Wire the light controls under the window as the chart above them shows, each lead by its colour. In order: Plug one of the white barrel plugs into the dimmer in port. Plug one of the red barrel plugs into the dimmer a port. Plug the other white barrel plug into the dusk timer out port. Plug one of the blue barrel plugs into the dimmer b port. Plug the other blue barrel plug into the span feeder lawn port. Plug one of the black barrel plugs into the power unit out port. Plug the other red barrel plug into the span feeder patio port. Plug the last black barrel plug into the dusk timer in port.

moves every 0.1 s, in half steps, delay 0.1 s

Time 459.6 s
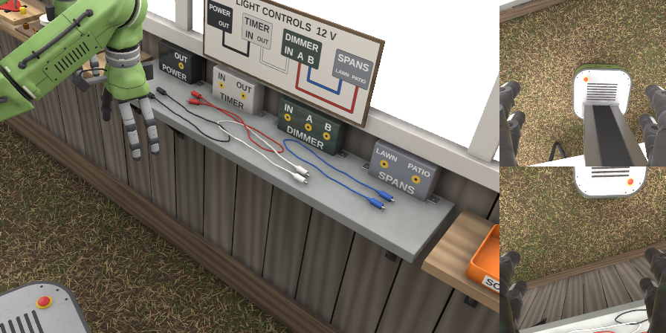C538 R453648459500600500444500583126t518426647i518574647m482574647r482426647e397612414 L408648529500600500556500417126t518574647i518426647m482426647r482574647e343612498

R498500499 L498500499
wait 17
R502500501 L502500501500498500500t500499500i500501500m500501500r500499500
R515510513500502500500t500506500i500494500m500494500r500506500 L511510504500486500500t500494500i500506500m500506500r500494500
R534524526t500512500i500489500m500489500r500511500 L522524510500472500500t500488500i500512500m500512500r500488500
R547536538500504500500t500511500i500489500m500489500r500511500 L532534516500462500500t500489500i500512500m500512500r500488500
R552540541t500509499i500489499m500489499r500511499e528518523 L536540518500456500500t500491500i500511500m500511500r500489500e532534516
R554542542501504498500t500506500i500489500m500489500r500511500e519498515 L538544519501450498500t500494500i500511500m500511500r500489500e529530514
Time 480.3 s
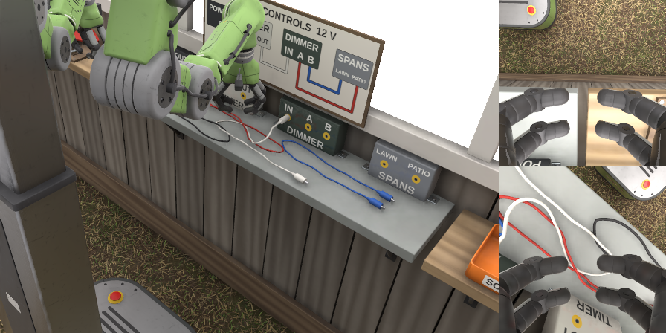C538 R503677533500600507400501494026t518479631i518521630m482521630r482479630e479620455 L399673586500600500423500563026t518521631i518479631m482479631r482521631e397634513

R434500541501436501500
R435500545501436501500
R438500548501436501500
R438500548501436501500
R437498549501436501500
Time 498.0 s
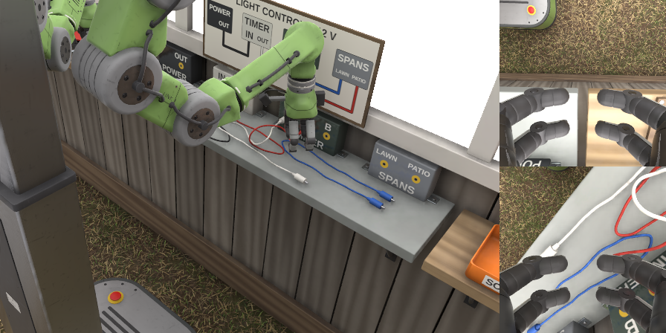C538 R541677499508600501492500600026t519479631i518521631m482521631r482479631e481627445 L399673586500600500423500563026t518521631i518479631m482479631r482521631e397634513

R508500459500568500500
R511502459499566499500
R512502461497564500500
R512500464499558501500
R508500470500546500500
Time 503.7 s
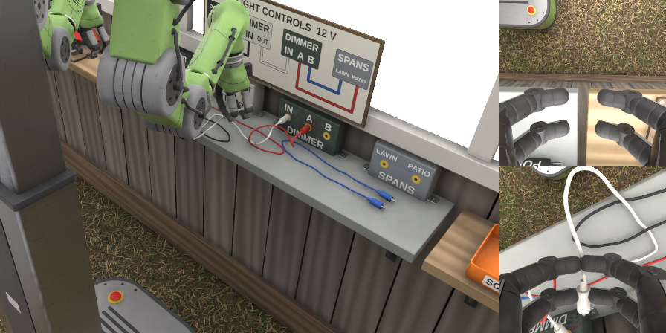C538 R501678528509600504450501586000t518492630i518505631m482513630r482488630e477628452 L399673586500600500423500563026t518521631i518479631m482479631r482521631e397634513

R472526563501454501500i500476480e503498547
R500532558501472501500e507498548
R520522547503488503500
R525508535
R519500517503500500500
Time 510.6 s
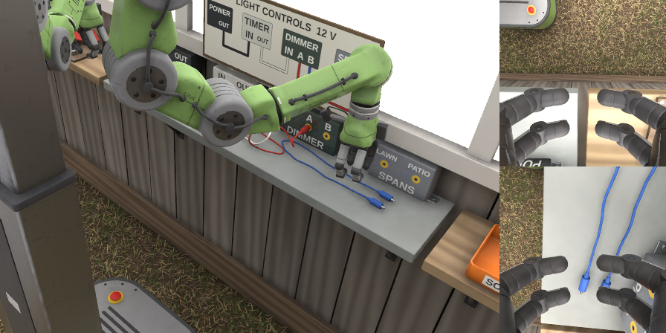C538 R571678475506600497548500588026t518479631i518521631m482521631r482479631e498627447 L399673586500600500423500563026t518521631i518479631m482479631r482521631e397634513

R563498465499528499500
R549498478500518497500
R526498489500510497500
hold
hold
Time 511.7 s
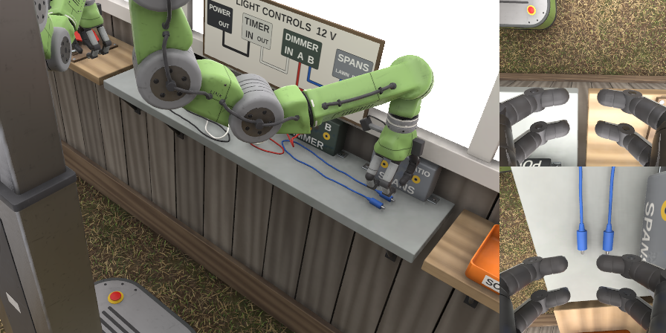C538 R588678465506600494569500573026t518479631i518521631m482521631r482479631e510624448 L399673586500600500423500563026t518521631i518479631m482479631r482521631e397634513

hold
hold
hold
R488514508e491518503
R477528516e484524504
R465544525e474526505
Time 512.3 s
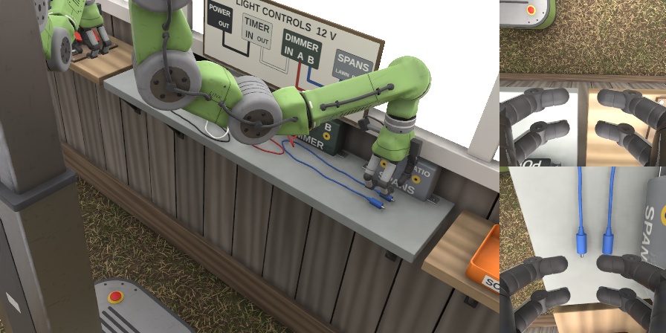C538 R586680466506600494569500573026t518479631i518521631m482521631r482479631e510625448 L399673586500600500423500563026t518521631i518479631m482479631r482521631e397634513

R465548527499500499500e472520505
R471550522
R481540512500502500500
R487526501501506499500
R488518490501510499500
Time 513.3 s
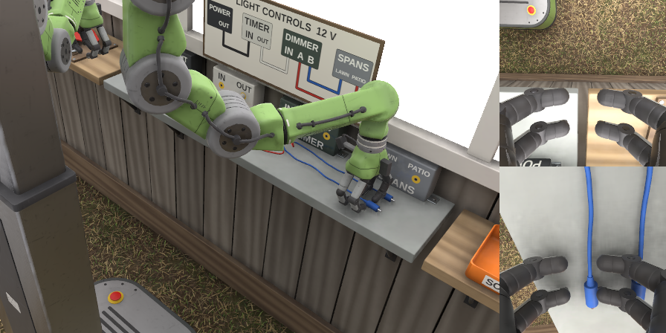C538 R577694468506600493576500565026t518479631i518521631m482521631r482479631e500633447 L399673586500600500423500563026t518521631i518479631m482479631r482521631e397635513

hold
hold
Ri500501501
Rt500502500i500498501m500497500r500503500
Rt500504500i500496500m500495500r500505500
Ri500495500m500495500
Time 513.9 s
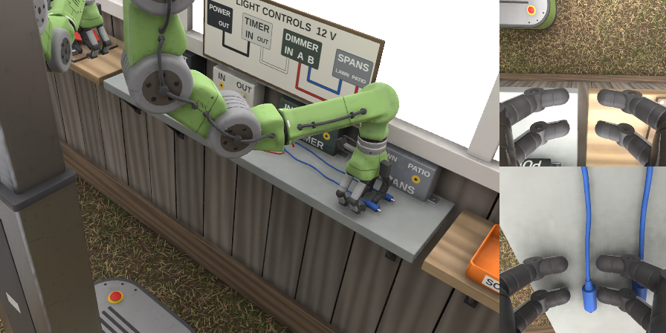C538 R577695469506600493576500564024t518479630i518520630m482521631r482479631e501633447 L399673586500600500423500563026t518521631i518479631m482479631r482521631e397635513

Rt500504500i500495500m500495500r500505500
Ri500496501m500495500r500505500
Rt500502501i500496501m500495500r500505500
Rt500503501i500496501m500495500r500505500
Ri500495501m500500499r500500499
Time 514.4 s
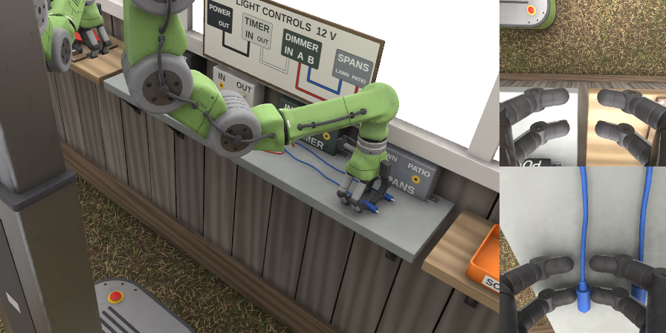C538 R577695469506600493576500564013t518485630i518514630m482514631r482486631e501633447 L399673586500600500423500563026t518521631i518479631m482479631r482521631e397635513

Rt500504500i500495500m500500499r500500499
Rt500504500i500495500
Rt500504500i500495500
Rt500504500i500495500
Ri500495500
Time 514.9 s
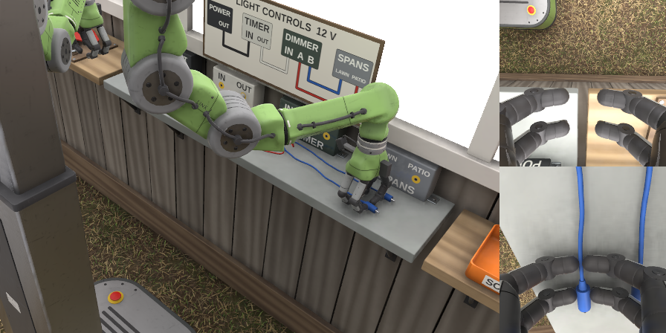C538 R577695469506600493576500564001t518490630i518507631m482514631r482486631e501633447 L399673586500600500423500563026t518521631i518479631m482479631r482521631e397635513

Rt500504500i500494500
Rt500502498i500495497m500495498r500504498
Rt500509494i500486490m500485492r500515492
Rt500515489i500477482m500477485r500523485
Rt500517488i500475480m500476483r500525483
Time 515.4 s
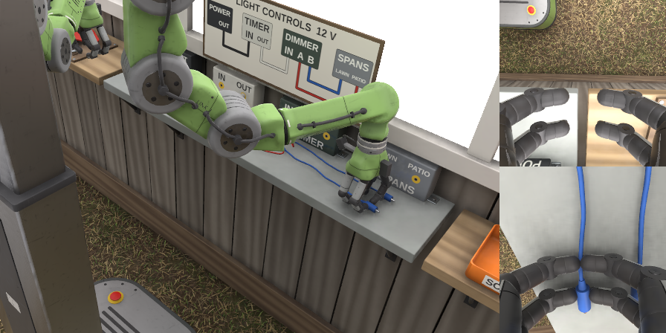C538 R577695469506600493576500564000t518491630i518505631m482513630r482487630e501633447 L399673586500600500423500563026t518521631i518479631m482479631r482521631e397635513

R499496499
R496476501500496500500
R491450505500488500500
R477426514500472500500m500476483
R464418523500456500500i500477482
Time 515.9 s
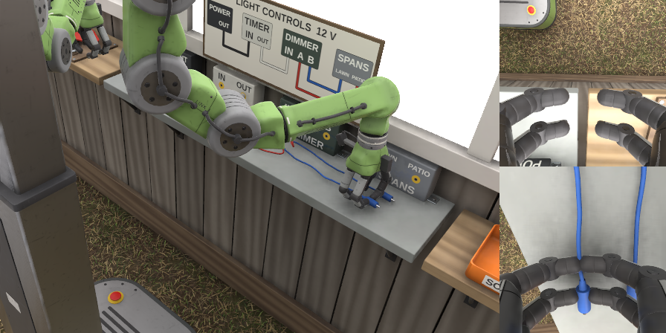C538 R576690469506600493574500567000t518493630i518503629m482512630r482488630e500632447 L399673586500600500423500563026t518521631i518479631m482479631r482521631e397635513

R454440530500442500500
R450470534499436501500
R450492534499434501500
R453498534499434501500m500475483
R454500533500434503500
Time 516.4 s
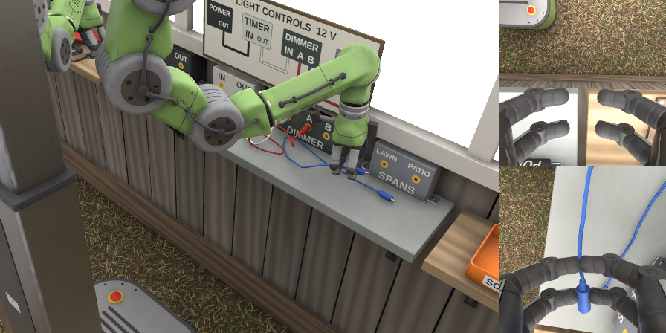C538 R566678477509600497533500594000t518493630i518503629m482512630r482488630e492630446 L399673586500600500423500563026t518521631i518479631m482479631r482521631e397635513

R454498533501432501500
R454500533501434501500
R457500533500434500500
R458500534500434500500
R460500533500434500500e483490494
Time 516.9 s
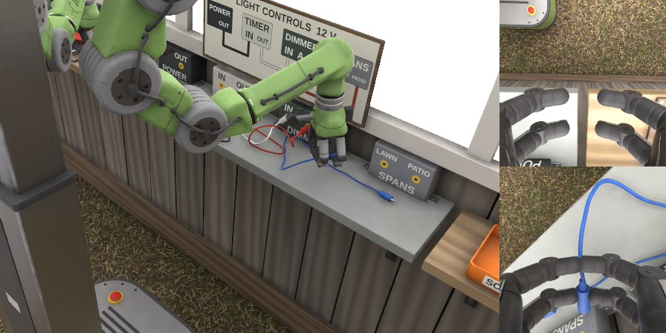C538 R554678486509600502475501597000t518493630i518503629m482512630r482488630e484630445 L399673586500600500423500563026t518521631i518479631m482479631r482521631e397635513

R460504533501434501500
R464510535501436501500
R482526539501450501500
R505536545500468500500
R522526546500484500500
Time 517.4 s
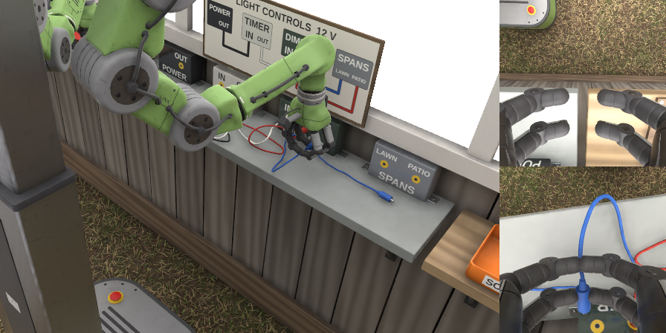C538 R545681496506600506427501569000t518493630i518503629m482512630r482488630e482629444 L399673586500600500423500563026t518521631i518479631m482479631r482521631e397635513

R525510537
R517500520
hold
hold
hold
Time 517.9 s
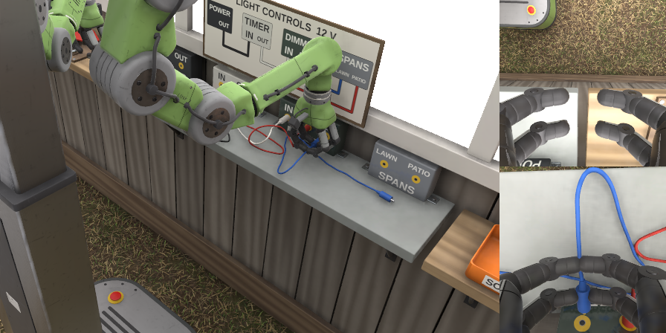C538 R550685504505600506422501563000t518493630i518503629m482512630r482488630e488629450 L399673586500600500423500563026t518521631i518479631m482479631r482521631e397635513

hold
hold
R501500499
R503500497
hold
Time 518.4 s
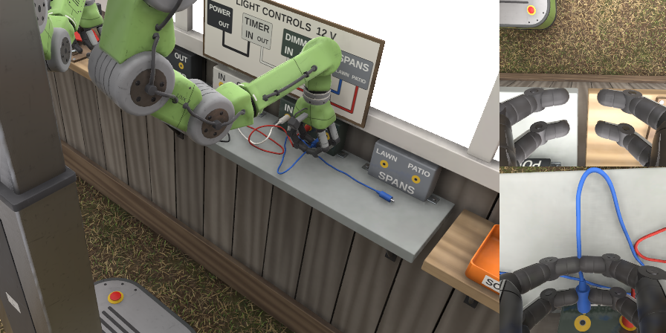C538 R550685504506600506423501563000t518493630i518503629m482512630r482488630e487629450 L399673586500600500423500563026t518521631i518479631m482479631r482521631e397635513

hold
hold
R507498510501502501500
R515498519500504503500
R517498520
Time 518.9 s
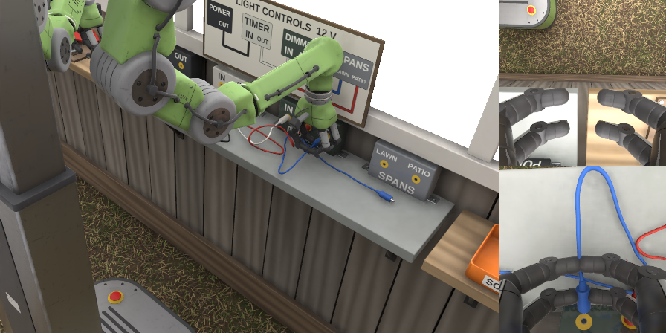C538 R551685505505600506423500564000t518493630i518503629m482512630r482488630e488629450 L399673586500600500423500563026t518521631i518479631m482479631r482521631e397635513

R512498516
R510498513
R511496514r500525483
R514496514
R517494517
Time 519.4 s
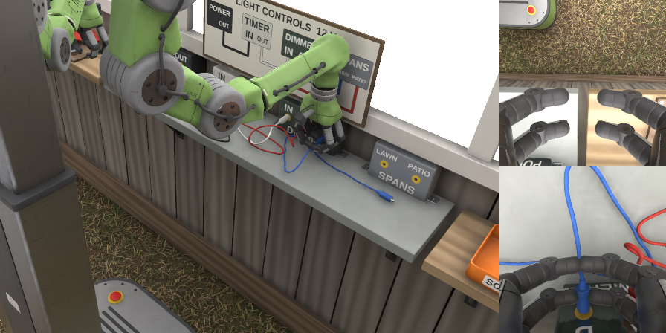C538 R553685508504600506424499565000t518493630i518503629m482512630r482488630e493628454 L399672586500600500423500563026t518521631i518479631m482479631r482521631e397635513

R515494516
hold
R506496506
R501498501
R499498499
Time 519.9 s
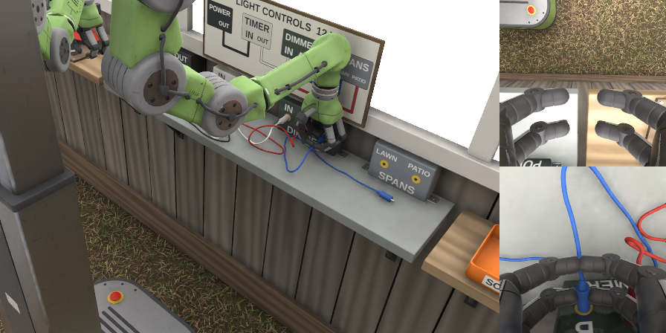C538 R554685509504600506424499565000t518493630i518503629m482512630r482488630e494628455 L399672586500600500423500563026t518521631i518479631m482479631r482521631e397635513

R497498497
R497498497
R497498497
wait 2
Rt501513490i500480485m500478485r500523485
Rt501504495i500493493m500488492r500512492
Rt500493500i500509500m500501499r500499499
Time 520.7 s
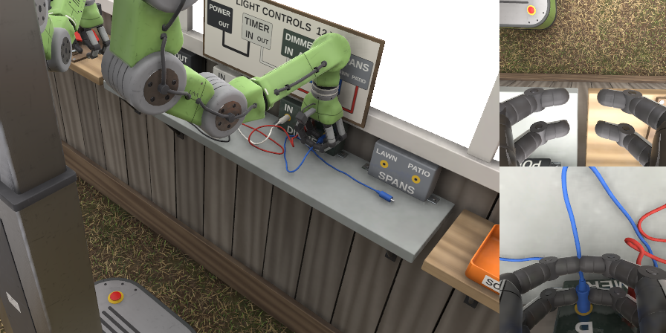C538 R554685509505600506424500565000t518493630i518503629m482512630r482488630e493628454 L399673586500600500423500563026t518521631i518479631m482479631r482521631e397635513

Rt500490501i500515502m500506501r500494501
Rt500489502i500516502m500507501r500494501
Rt500492501m500507501r500494501
Rt500498500i500504500m500503500r500497500
Rm500500499r500499500
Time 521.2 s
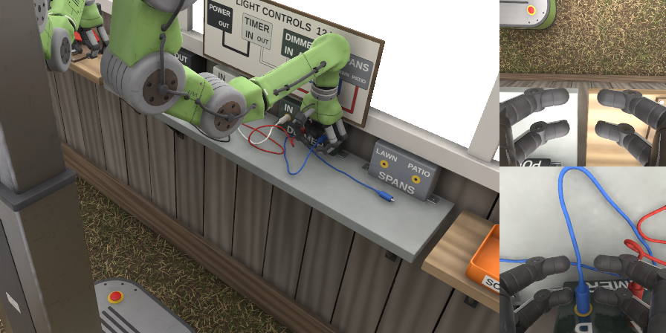C538 R554685509505600506424500565022t518480631i518519631m482519631r482481631e493628454 L399673586500600500423500563026t518521631i518479631m482479631r482521631e397635513

Ri500499500m500499500r500501500
Rt500501500m500499500
Ri500499500
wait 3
R490498487
R482492476
R484470469
R497450465
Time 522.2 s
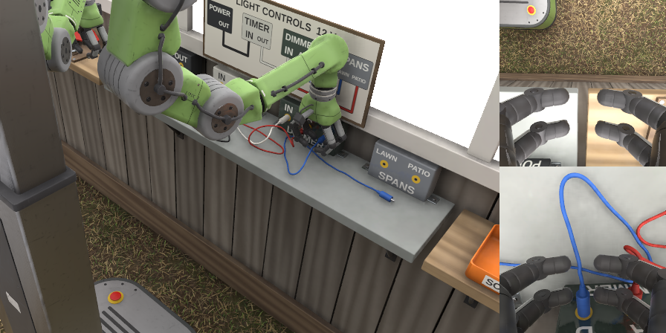C538 R552684506505600506424500565020t518482630i518518630m482518631r482482631e491628452 L399673586500600500423500563026t518521631i518479631m482479631r482521631e397635513

R532458453501502499500
R566482439501504499500
R585496430501504499500
R589498429
R588496430500504497500
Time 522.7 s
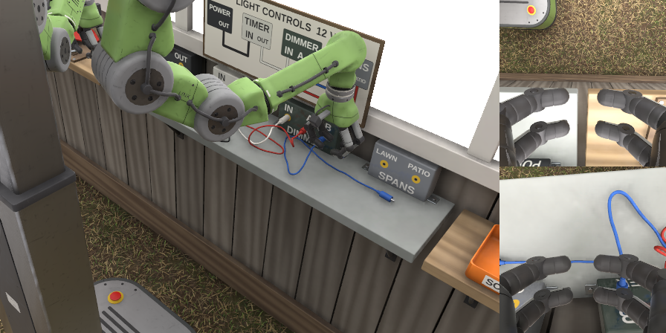C538 R562677494506600508425499566020t518482630i518518630m482518631r482482631e493626450 L399673586500600500423500563026t518521631i518479631m482479631r482521631e397635513

R586496431502504496500
R585496438502504496500
R582496452
R567496466500502497500
R549498478500502497500
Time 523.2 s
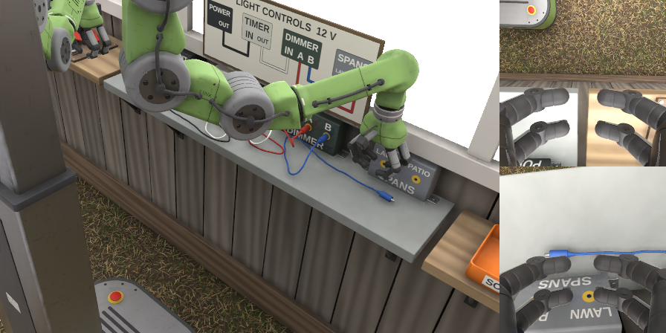C538 R585676478507599509427499568020t518482630i518518630m482518631r482482631e507623448 L399673586500600500423500563026t518521631i518479631m482479631r482521631e397635513

R524498488
hold
hold
R497498500
hold
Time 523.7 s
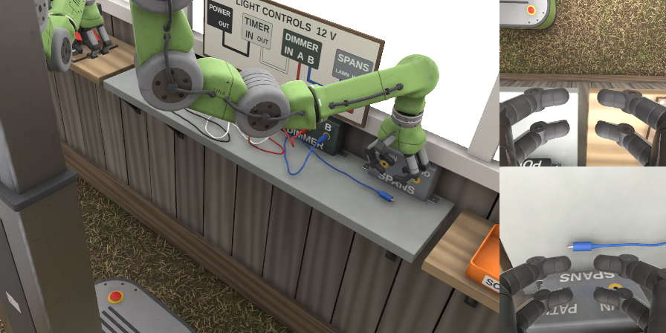C538 R592676475508599509428500569020t518482630i518518630m482518631r482482631e512621448 L399673586500600500423500563026t518521631i518479631m482479631r482521631e397635513

hold
R499498501
hold
hold
hold
R497514497t500497500i500503500m500503500r500497500
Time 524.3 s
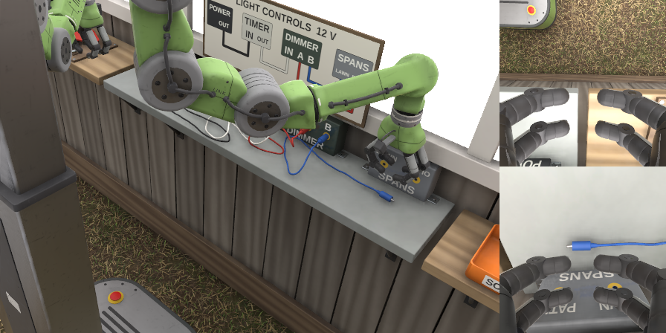C538 R592676475508599509428500569020t518482630i518518630m482518631r482482631e512621448 L399673586500600500423500563026t518521631i518479631m482479631r482521631e397635513

R496532496
R494552494
R496558493501500499500
R494554494
R496544496
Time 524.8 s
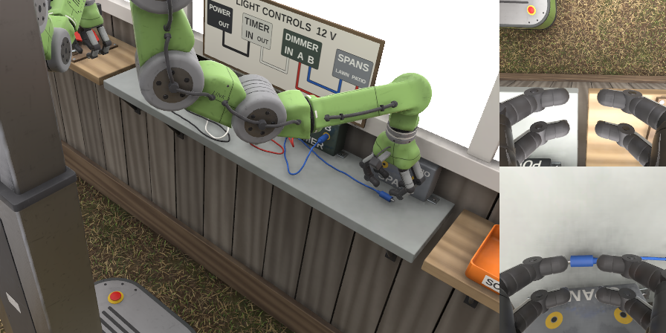C538 R591686474508599509427500569026t518479631i518521631m482521631r482479631e511624448 L399673586500600500423500563026t518521631i518479631m482479631r482521631e397635513

R497534497
R497526497
R489514488
R481504477
R474498470
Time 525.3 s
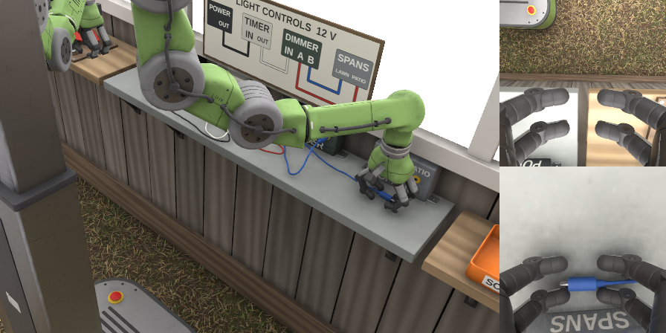C538 R590694473508599509428500569026t518479631i518521631m482521631r482479631e510627447 L399673586500600500423500563026t518521631i518479631m482479631r482521631e397635513

R471498467
R472500468
R481496474
R492482488
R501466501500504500500
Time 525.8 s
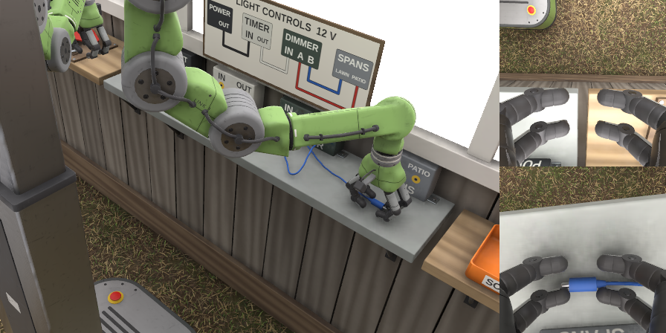C538 R584694465509599509427500569026t518479631i518521631m482521631r482479631e503630444 L399673586500600500423500563026t518521631i518479631m482479631r482521631e397635513

R504460504500522500500
R500466500499542501500
R499476499500556503500
R500482497500562503500
R500486497500564503500
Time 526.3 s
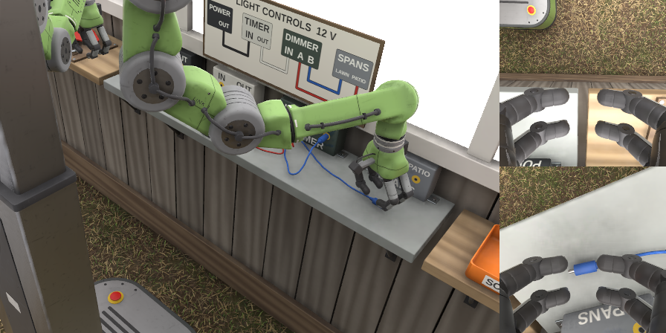C538 R584686466511599506452500588026t518479631i518521631m482521631r482479631e503628444 L399673586500600500423500563026t518521631i518479631m482479631r482521631e397635513

R501486499499564501500
R504484499499564501500
R504484499501564501500
R504484499501564501500
R506486497501564501500
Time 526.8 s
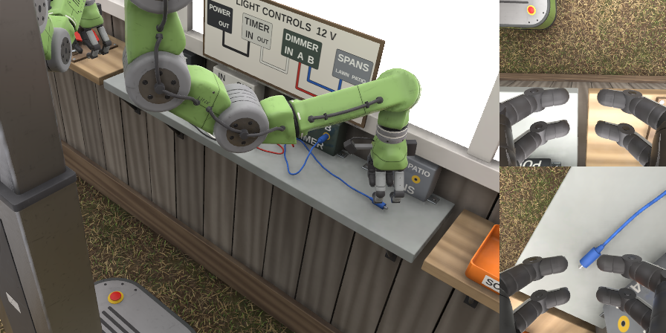C538 R585682465511599500508499600026t518479631i518521631m482521631r482479631e504628445 L399673586500600500423500563026t518521631i518479631m482479631r482521631e397635513

R507484499501566501500
R509486497500564503500
R509484497500560503500
R509486497501556501500
R506490497500544500500
